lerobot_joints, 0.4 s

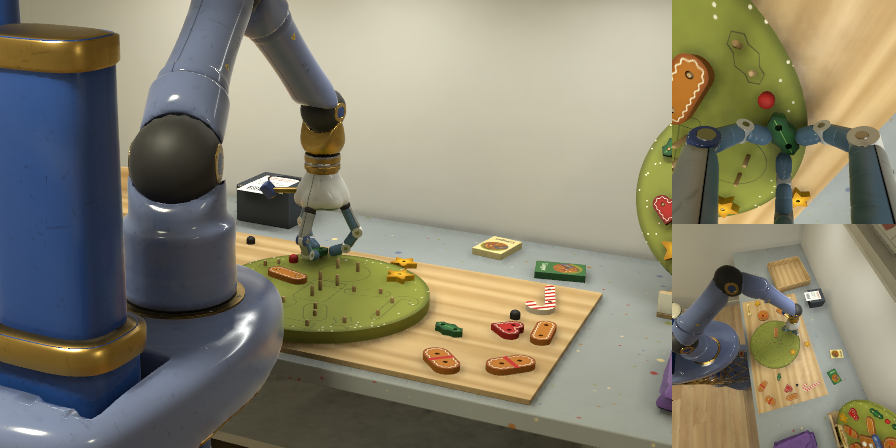R joints -20 52 -20 90 24 43 -6, 575 59 35, 0 0 -100, 100 -7 0, 27, tips 0 -23 132, 19 11 132, -17 10 131. Torso joints 541. Base. Camera -1008 -715 650, 86 41 -30, 43 -90 2
{"j1.pos": -20.3, "j2.pos": 51.9, "j3.pos": -20.1, "j4.pos": 89.7, "j5.pos": 23.6, "j6.pos": 42.7, "j7.pos": -6.4, "grip.pos": 19, "thumb_x.pos": 0.0, "thumb_y.pos": -22.6, "thumb_z.pos": 132.2, "index_x.pos": 18.7, "index_y.pos": 11.3, "index_z.pos": 132.1, "middle_x.pos": -17.5, "middle_y.pos": 9.7, "middle_z.pos": 131.2, "t1.pos": 541.0, "forward.pos": 0.0, "left.pos": 0.0, "turn_left.pos": 0.0}

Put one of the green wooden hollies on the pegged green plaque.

{"j1.pos": -20.1, "j2.pos": 52.7, "j3.pos": -19.8, "j4.pos": 89.6, "j5.pos": 23.9, "j6.pos": 41.9, "j7.pos": -6.5, "grip.pos": 17, "thumb_x.pos": 0.0, "thumb_y.pos": -20.9, "thumb_z.pos": 131.5, "index_x.pos": 17.5, "index_y.pos": 9.7, "index_z.pos": 131.4, "middle_x.pos": -17.3, "middle_y.pos": 9.6, "middle_z.pos": 131.2, "t1.pos": 541.0, "forward.pos": 0.1, "left.pos": 0.0, "turn_left.pos": 0.0}
